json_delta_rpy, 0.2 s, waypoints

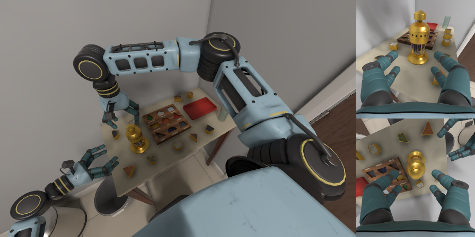R 468 -27 229, 0 0 -100, 33 94 0, 63, tips 19 -40 131, 19 39 131, -19 39 131, -19 -39 131. L 442 98 101, 34 -90 -27, -94 -35 0, 70, tips 19 44 132, 19 -43 132, -19 -43 132, -19 43 132. Base. Head -33 50. Camera 118 -41 588, 53 -35 -77, -54 -84 0

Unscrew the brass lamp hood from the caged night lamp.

{"right": {"position": {"x": 9.0, "y": -4.1, "z": -12.2}, "rotation": {"roll": 0.1, "pitch": -0.1, "yaw": -3.2}, "grip": 0.61, "thumb": {"thumb_x": 0.0, "thumb_y": -4.3, "thumb_z": -0.1}, "index": {"index_x": 0.0, "index_y": 4.1, "index_z": 0.0}, "middle": {"middle_x": 0.0, "middle_y": 4.1, "middle_z": 0.0}, "ring": {"ring_x": 0.0, "ring_y": -5.1, "ring_z": 0.0}}, "left": {"position": {"x": -0.3, "y": 0.2, "z": 0.1}, "grip": 0.59, "thumb": {"thumb_x": 0.0, "thumb_y": -0.2, "thumb_z": -0.1}, "index": {"index_x": 0.0, "index_y": 0.9, "index_z": -0.8}, "middle": {"middle_x": 0.0, "middle_y": 0.9, "middle_z": -0.8}, "ring": {"ring_x": 0.0, "ring_y": -0.9, "ring_z": -0.8}}, "base": {"forward": -0.1, "left": -0.2, "turn_left": 0.0}}
